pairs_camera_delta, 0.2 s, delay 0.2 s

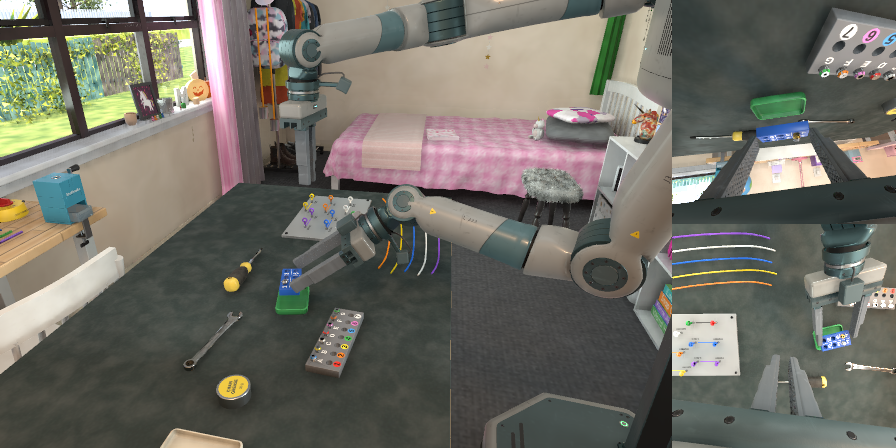R -62 -101 977, 1 91 42, -37 40 -84, 14. L -75 100 920, -82 52 23, 1 42 -91, 79. Camera 552, -1 -91 -42

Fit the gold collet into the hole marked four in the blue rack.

R: position x=+0 y=+0 z=+0 | L: position x=+0 y=+19 z=+10 rotation rx=+0.4 ry=+0.4 rz=+0.4 grip=-14
